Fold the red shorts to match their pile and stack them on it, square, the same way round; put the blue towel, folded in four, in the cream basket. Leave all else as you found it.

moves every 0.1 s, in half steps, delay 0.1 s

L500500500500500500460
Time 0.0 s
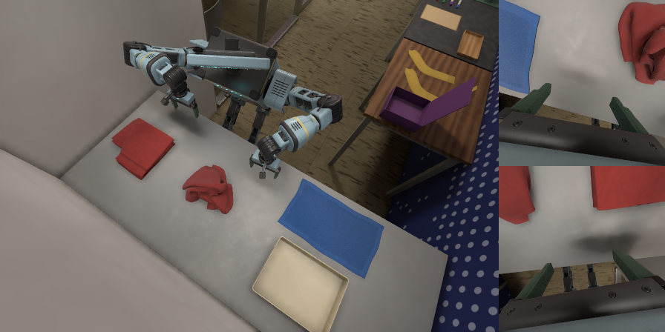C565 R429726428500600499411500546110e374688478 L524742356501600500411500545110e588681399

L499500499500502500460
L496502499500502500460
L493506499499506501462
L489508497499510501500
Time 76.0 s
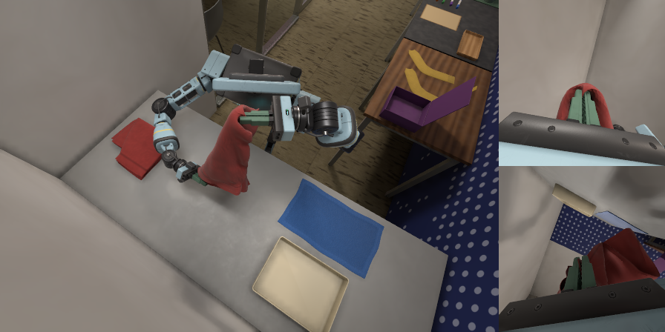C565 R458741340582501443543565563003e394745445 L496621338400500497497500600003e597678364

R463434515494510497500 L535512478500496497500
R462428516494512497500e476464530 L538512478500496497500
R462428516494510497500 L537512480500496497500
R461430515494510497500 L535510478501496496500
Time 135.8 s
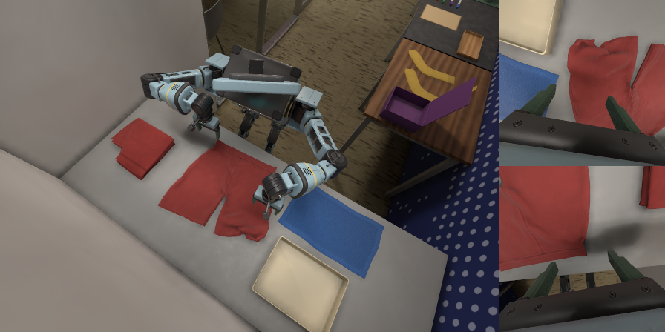C565 R457738405500600501411500545093e395703445 L525738312495600493411499545093e591708350

hold
hold
L500500500500502500484
L499500499500506500500
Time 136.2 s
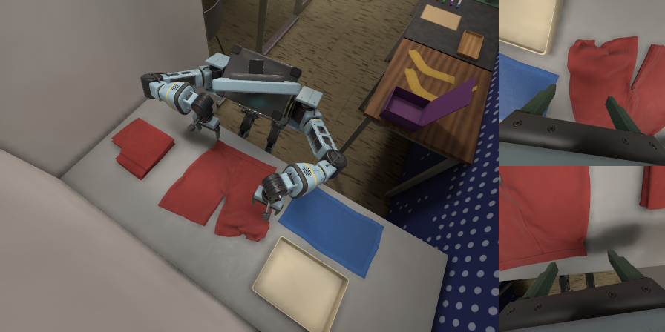C565 R457738405500600501410499544093e395703445 L525738311495600493411499545092e591708350

L497500497499508499500
L497502497499512499500
L499502496501518499500
L497502494501522499500
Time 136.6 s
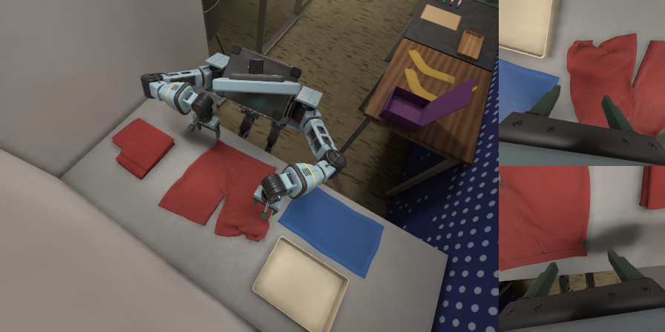C565 R457738405500600501410499545093e395703445 L524739311495600493414499552077e591708350

L496502493499526499500
L496502490499530499500
L494502489501534499500
L494504489500536497500
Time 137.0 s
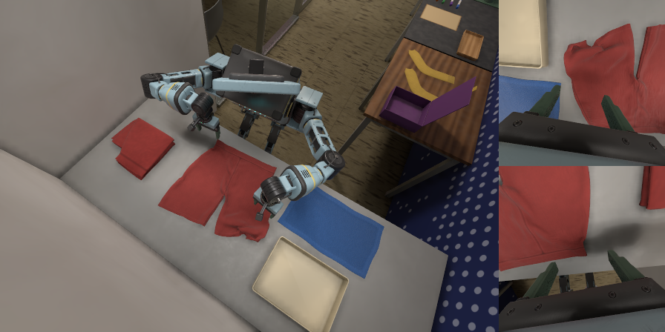C565 R457738405500600501410499545093e395703445 L523739309495600494427500568077e589708349

L493506490500536497500
L494506489500536497500e489494500
L494506489500538497500
L494504489500538497500
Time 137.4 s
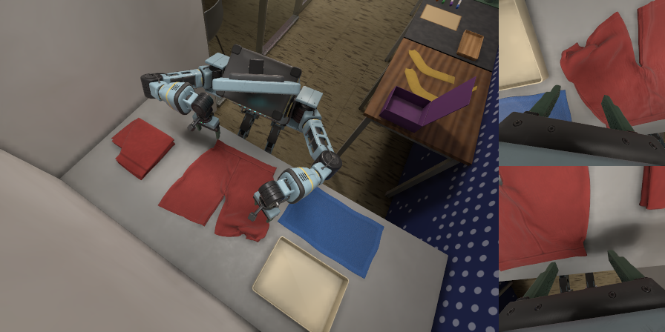C565 R457738405500600501410499545093e395703445 L522740306495600496448501585077e586708349

L494506489500536497500
L493506487500536497500
L493506487501536499500
L493508487501536499500
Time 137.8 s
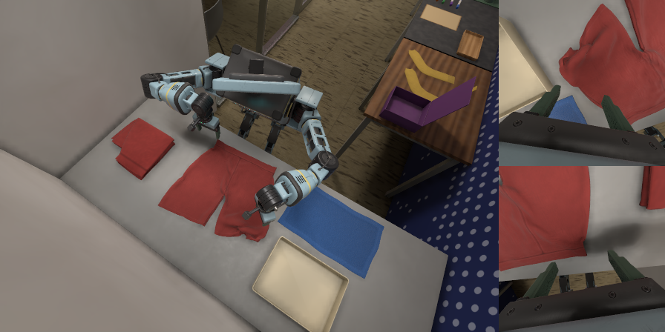C565 R457738405500600501410499545093e395703445 L521741304496600498474501596077e582709349

L494508489500536497500
L493508487500538497500
L493506487500538497500
L493508487499536499500
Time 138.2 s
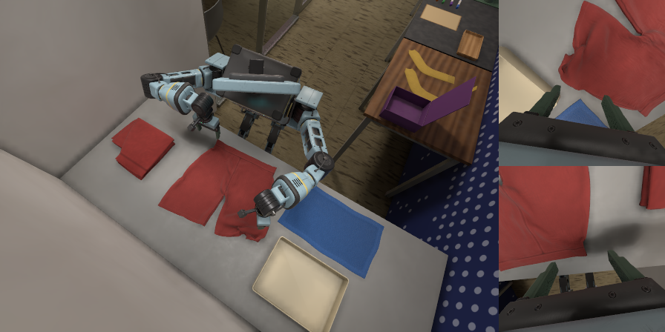C565 R457738405500600501410499545093e395703445 L519743301497600499501501600077e578709348

L493508487499536499500
L494508486500536497500
L493508487500538497500e479492502
L493508487500538497500
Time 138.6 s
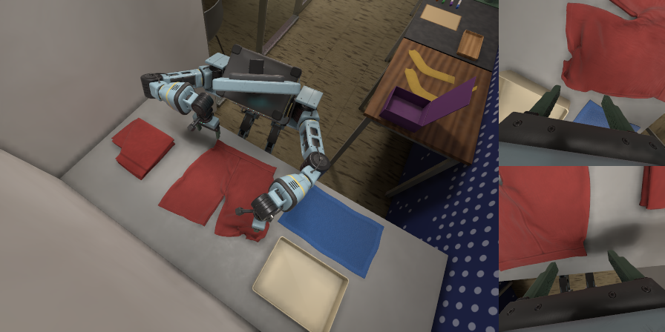C565 R457738405500600501410499545093e395703445 L518745298499600500528501596077e574710348

L493508485497536497500
L493510485494536497500
L493510482491536497500
L491508483491536497500
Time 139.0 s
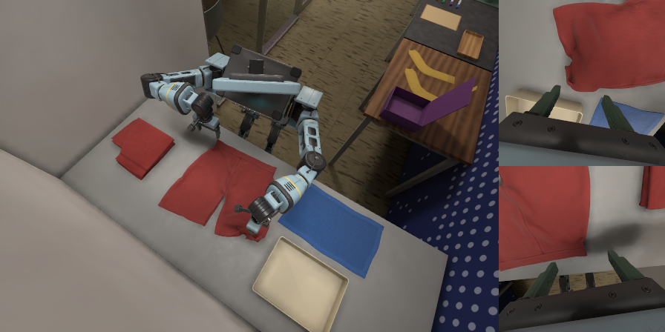C565 R457738405500600501410499545093e395703445 L516747295500600497553502585077e570709348

L491510483491534497500
L491512483490534496500
L491512483490536496500
L490512482491536497500
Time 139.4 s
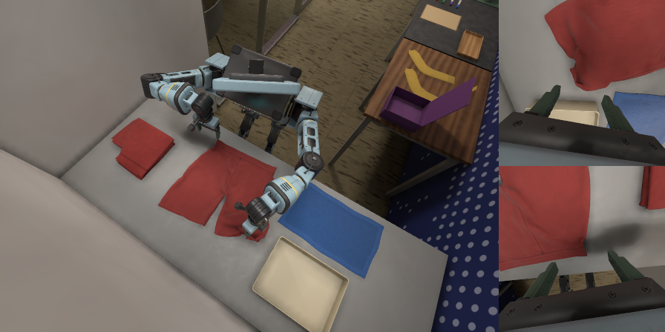C565 R457738405500600501410499545093e395703445 L514749291501600490574506568077e568710348

L490512482490534499500
L490514482489534497500
L490514482490536496500
L488514480491536497500
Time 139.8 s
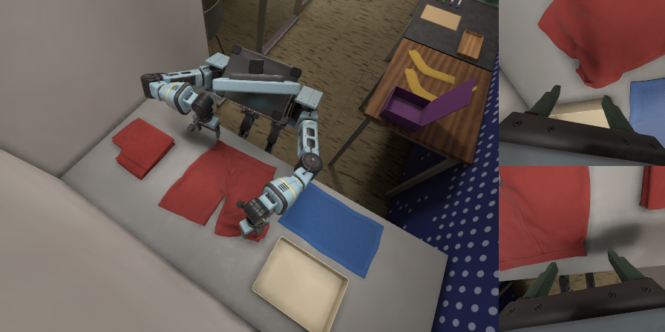C565 R457738405500600501410499545093e395703445 L512752288500599483589508545077e568712348

L487514482490536499500
L487514482489536497500e501502499
L487516482490534496500
L487514482491534497500
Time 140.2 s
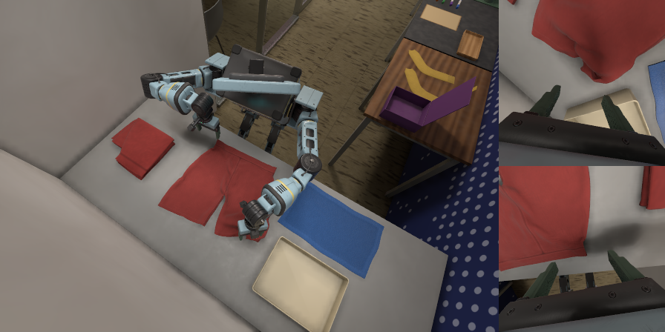C565 R457738405500600501410499545093e395703445 L510755284497597477598508519077e567713348

L487518482491536497500
L487516482490536499500
L486516483490536499500
L487516482490534496500
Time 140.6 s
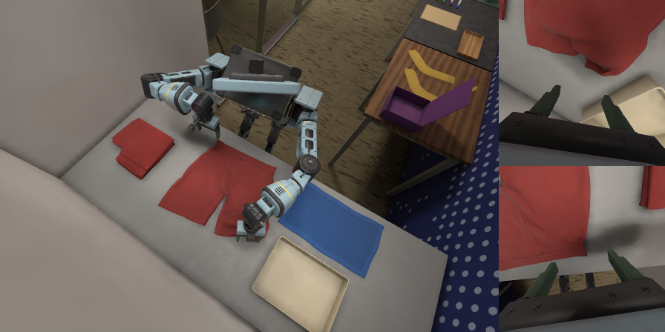C565 R457738405500600501410499545093e395703445 L507758280492596472600506492077e567715348

L487516482490532496500
L487516485491530497500
L489516486493528499500
L490512487494524500500
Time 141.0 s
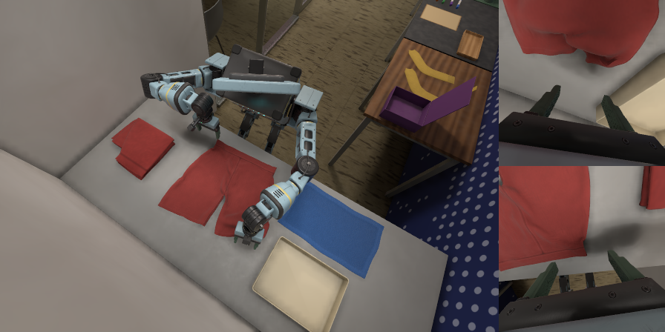C565 R457738405500600501410499545093e395703445 L504762276487594468595503469077e566718348

L493508490496518499500
L494506494496514499500
L496506496497510500500
L499504496497506500500
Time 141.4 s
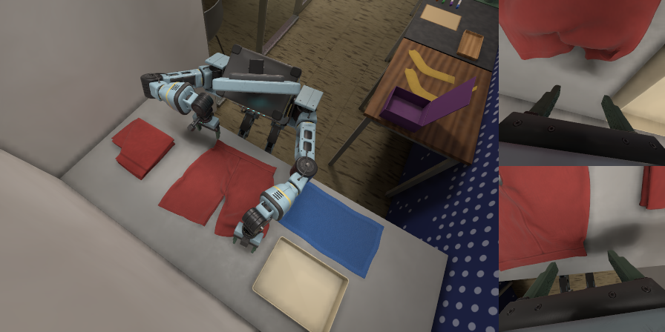C565 R457738405500600501410499545093e395703445 L503764274483593467590501456077e565720348

hold
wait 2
L497500500
L496500501 B500502500
L493500504 B500504500
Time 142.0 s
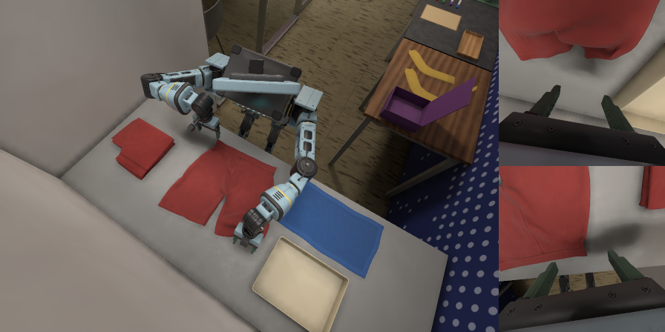C565 R457738405500600501410499545093e395703445 L502764274483593466589500455077e565720348

L492502506 B500505500
L489502506 B500507500
L483500509 B500509500
L482498510 B500510500
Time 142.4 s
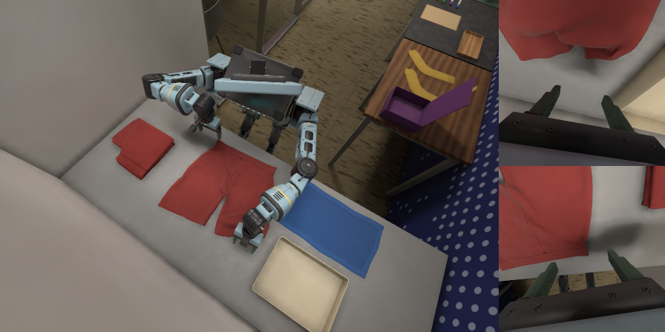C565 R459738404500600501410500545093e397703444 L502764274483593466589500455077e566720347

L480500509e486492503 B500511500
L478500512 B500513500
L476500513 B500514500
L475500514 B500515501
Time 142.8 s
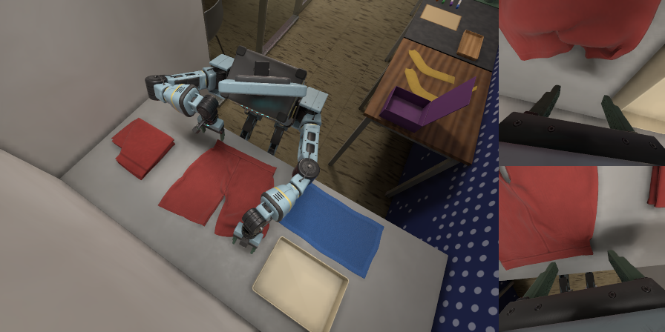C565 R463738402500600501410500545093e401703442 L502764274483593466589500455077e567719345

L472500514 B500515501
L472500514 B500516500
L470500516 B500516500
L472500514 B500517500
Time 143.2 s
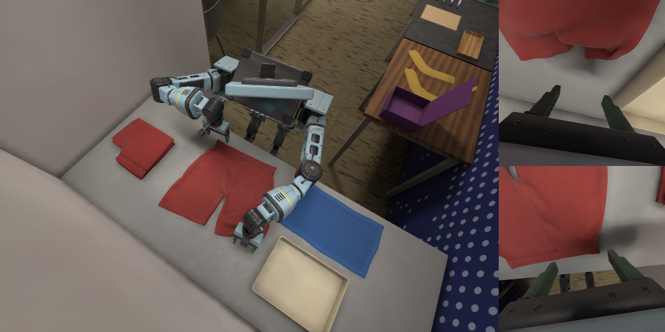C565 R469738399500600501410499544093e407703439 L503764274483593466589500455077e570719343

L472500514 B500517500
L472500514 B500516500
L472500514 B500516500
L470500516 B500515500
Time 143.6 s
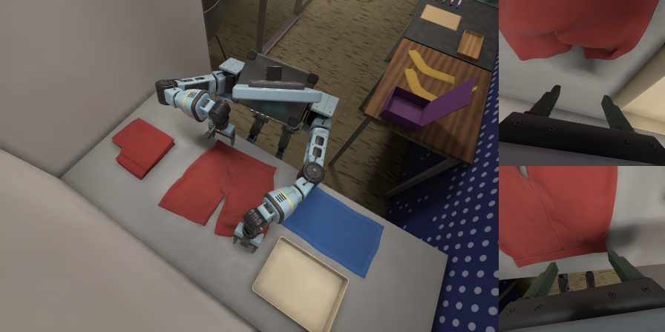C565 R476738395500600501410499544093e414703436 L503764274483593466589500455077e571719341

L473500513 B500514500
L478500512 B500513500
L478500512 B500513500
L480500512 B500511500
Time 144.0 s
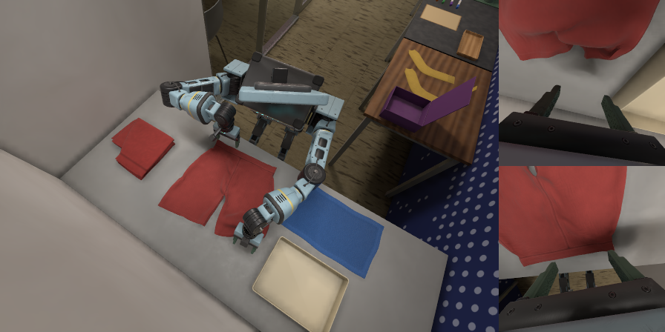C565 R481738393500600501410499544093e419703433 L503764274483593466589500455077e572719340

L483500509 B500509500
L485500507 B500508500
L487500507 B500507500
L494500503 B500505500
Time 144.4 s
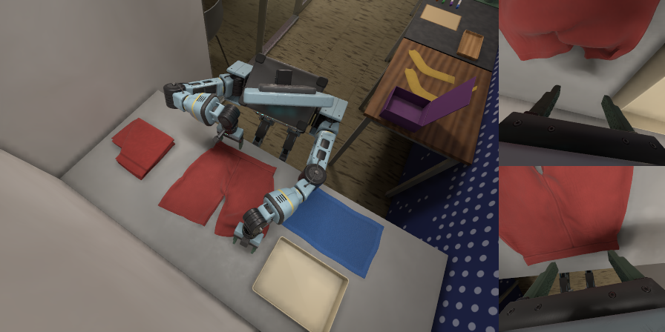C565 R485738391500600501410499544093e423703431 L502764274483593466589500455077e573719339

hold
L496500501
hold
hold
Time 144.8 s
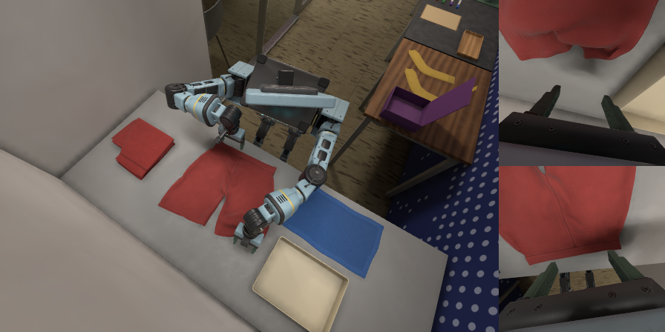C565 R486738390500600501410499544093e424703430 L503764274483593466589500455077e573719339

hold
R508500497500500500460 L500500500500500500468
R518502493500500500460 L500502503
R535504487500500500461 L501504504
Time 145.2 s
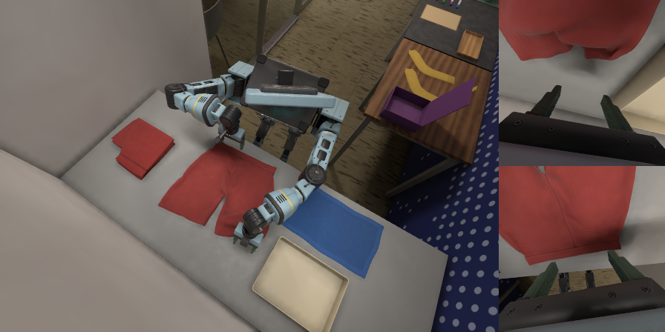C565 R486738390500600501410499544090e424702430 L502764274483593466589500455067e573719339

R551506482 L504506504
R568512477 L503506506501500499500
R580520472e554492439 L504508507
R583526472e560494438 L503510508
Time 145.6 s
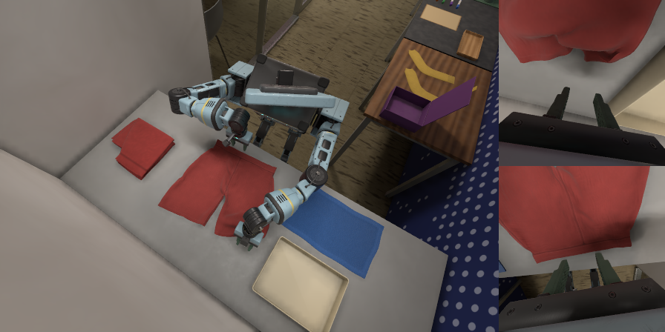C565 R497740386500600501410499544051e431702421 L503765275483593467589500455045e574720338

R580530472e559502443 L504510507
R577534475499502499500e559504448 L503508508503500500500
R575538478 L503508508
R570540479 L503508508
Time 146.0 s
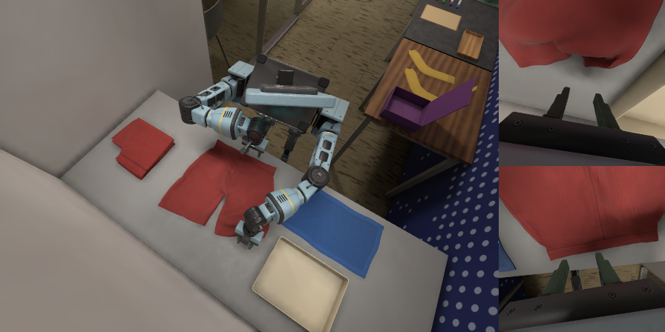C565 R514746380499600501411499545051e444701409 L504767277484593468589500455045e576721338

R566542481 L503508508
R562546485 L503510508501500499500
R559552485 L503510508
R556562485 L503510508
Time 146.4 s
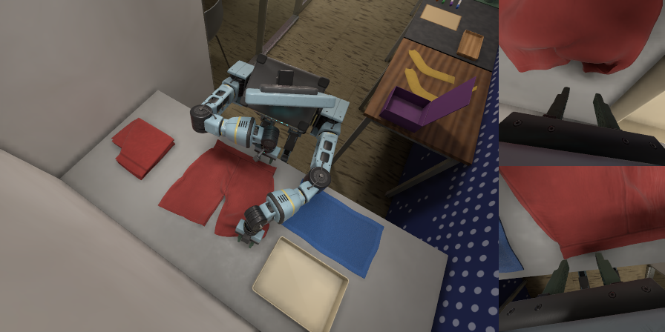C565 R529755376500600501411499545051e456705400 L504769279484593468589500455045e578721337

R554568488 L504508507
R542562494 L504508507501500499500
R532552495 L503506506
R520536497 L500504506
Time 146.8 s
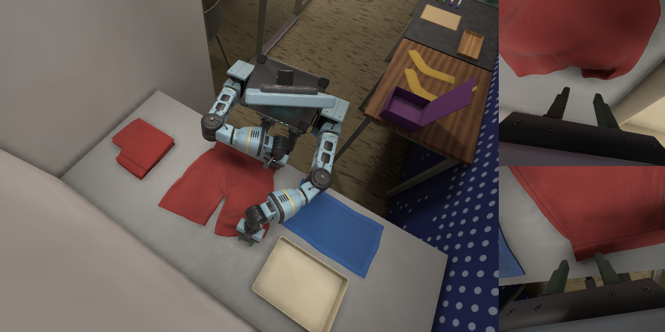C565 R540769374499600501411499545051e466712394 L505771280484594469589500455045e580722336

R513522498 L500502503
Re504500499
hold
R500500500
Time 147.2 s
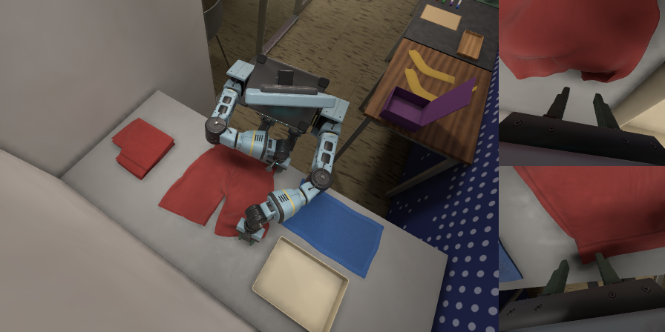C565 R543775373500600500411500545051e469715393 L505771281485594469589500455045e580723336

hold
hold
R500502500 L500504500
R500504500 L500508500
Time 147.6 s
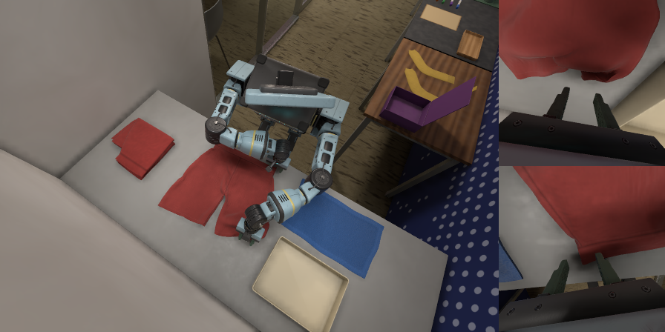C565 R543775373500600500411500545051e469715393 L505771281485594469589500455045e580723336

R500508500 L500514503
R499512501 L500518503
R499516501 L500520503
R500516500 L501520504
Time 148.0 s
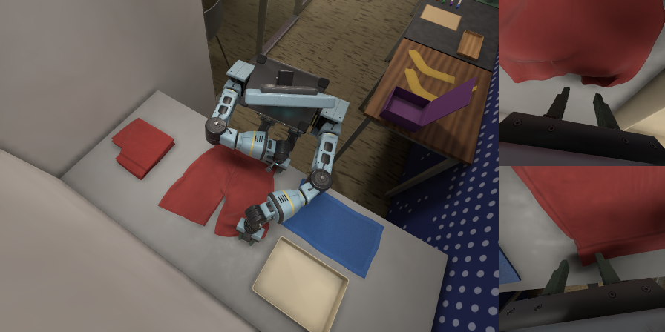C565 R543777373500600500411500545051e469715393 L505774281485594469589500455045e580724336

R500516500 L502518507
R500514500 L504518507
R500514500499498499500 L506516508
R500514500 L506514508501500501500
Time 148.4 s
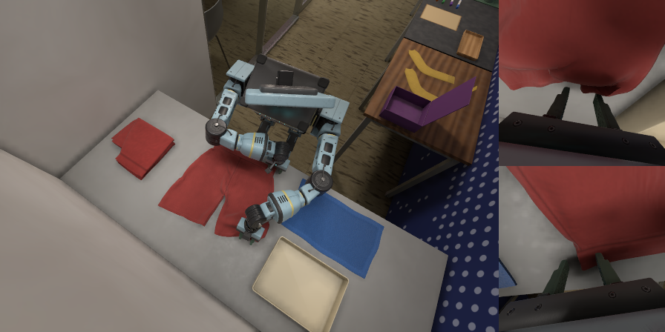C565 R543780373500600500411500545051e469717393 L506778283485594469589500455045e582726336

R500510500 L503510508
R500506500 L502506507
hold
L500502500
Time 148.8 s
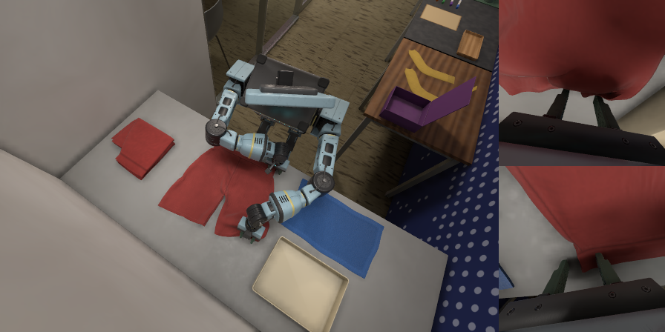C565 R543782373500600499410500544051e469719393 L506780285484594470589501455045e584728335

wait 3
R500504500
hold
R500504500
R500506500
hold
R500506500501500499493
R497506500
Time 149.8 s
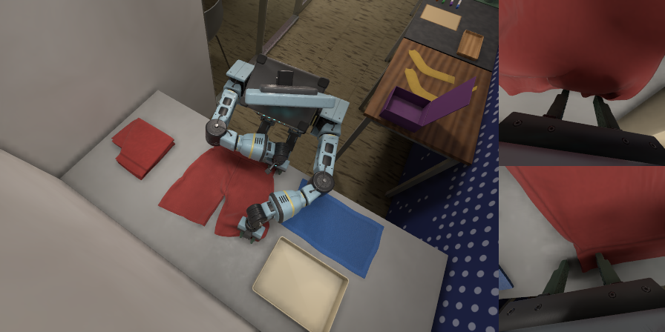C565 R543782373500600500410500544050e469719393 L506780284484594470589501455045e584728335

R496506501500500500488
R494506503
R494504503499500499493
R493504504
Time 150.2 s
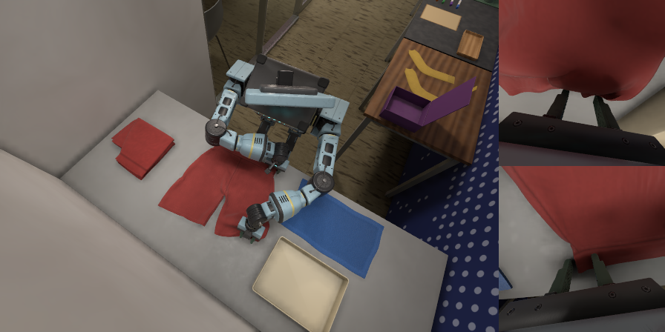C565 R542782374500600500410500544036e469719393 L506780284484594470589501455045e584728335

R494506503501500499492
R494506503
R494506503500500500493
R493506504
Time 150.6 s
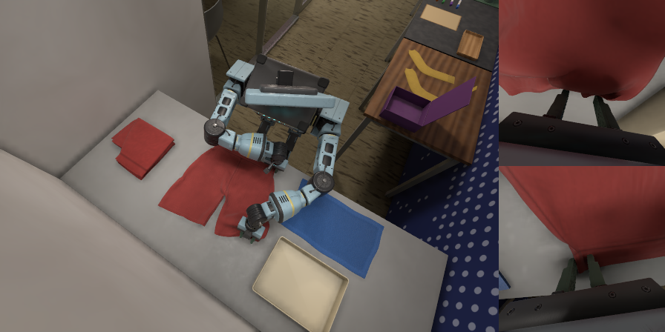C565 R541782374500600500410500544021e467719393 L506780284484594470589501455045e584728335

R494506503500500500494
R493506504
R493506504
R493506504
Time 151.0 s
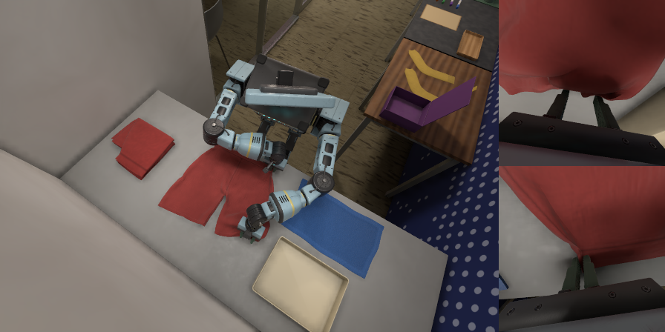C565 R540782375500600500410500544008e466719394 L506780284484594470589501455045e584728335

R493506504
R494506503
hold
hold
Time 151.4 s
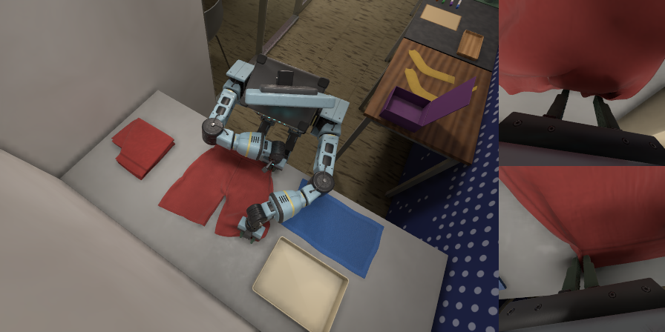C565 R539782375500600500410500544008e465719394 L506780284484594470589501455045e584728335

L500500500500500500488
hold
hold
hold
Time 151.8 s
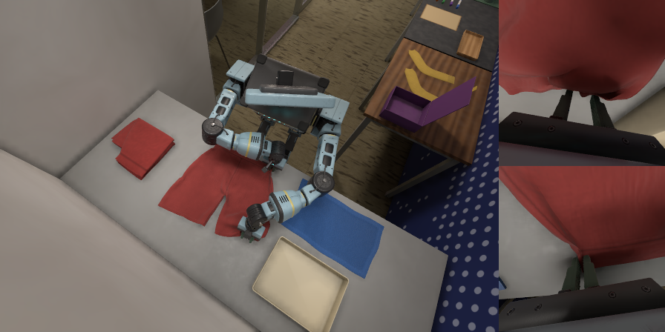C565 R539782375500600500410500544008e465719394 L506780284484594470589501455033e584728335

L500500500500500500489
hold
hold
hold
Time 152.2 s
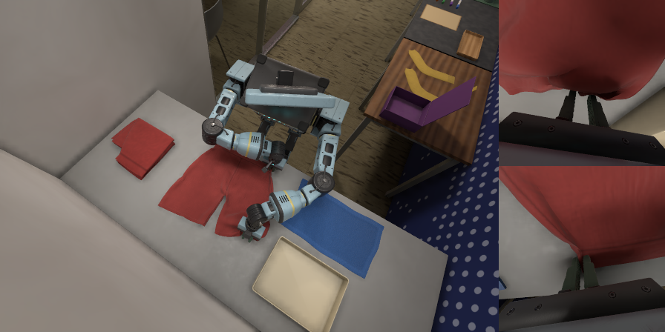C565 R539782375500600500410500544008e465719394 L507780285484594470589501455022e584728335

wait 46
L500502500500500500490
hold
hold
L499500499500500500497
hold
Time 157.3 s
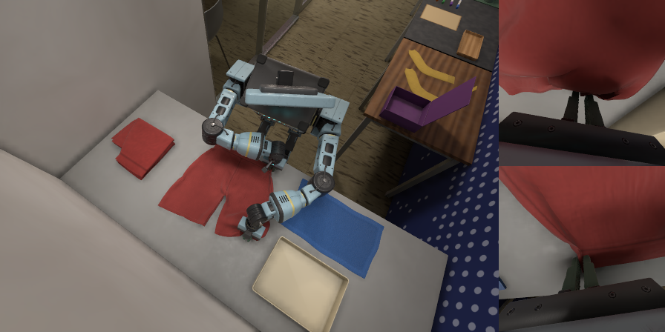C565 R539782375500600500410500544008e465719394 L507780285484594470589501455012e584728335

L500500500
L500500500500500500495
hold
hold
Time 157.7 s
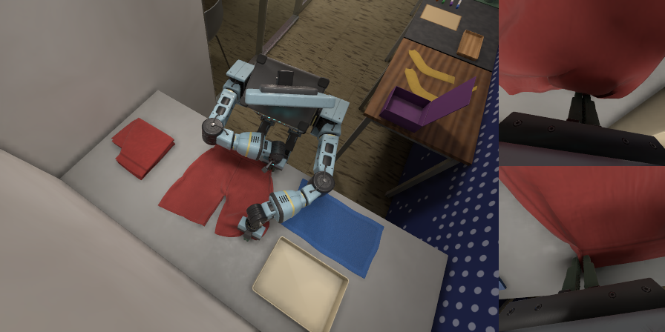C565 R539782375500600500410500544008e465719394 L507780284484594470589501455002e584728335

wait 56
R497506500500500500497
hold
hold
hold
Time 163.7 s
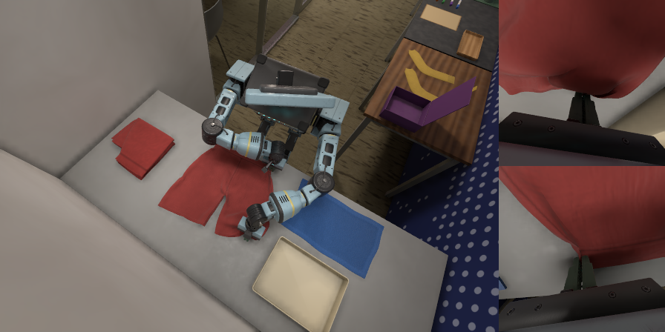C565 R539782375500600500410501544004e465719394 L506780284484594470589501455002e584728335

hold
R499506501500500500497
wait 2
R499506501501500501504
L500498497
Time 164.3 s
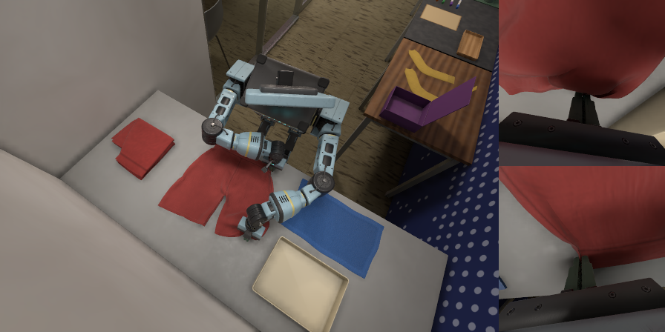C565 R539782375501600499410501544003e465719394 L506780284484594470589501455002e584728335

L500494494
L500490494497500500500
L498490493
L500492492496500501500
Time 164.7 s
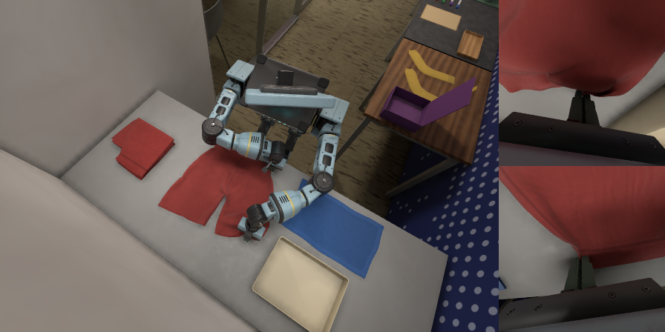C565 R539782375500600500410500544004e465719394 L506779284484594469589500455002e584727335

L500490492
L500490492497500500500
L500490492497502500500
L498492490496502501500
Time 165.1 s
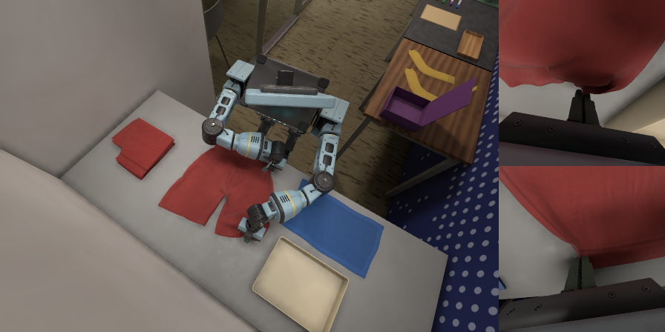C565 R539782375500600500410500544004e465719394 L507777282484593467589500455002e584727335

L500494489
L498494490499498501500
L498494490496500501500
L498494490496500501500
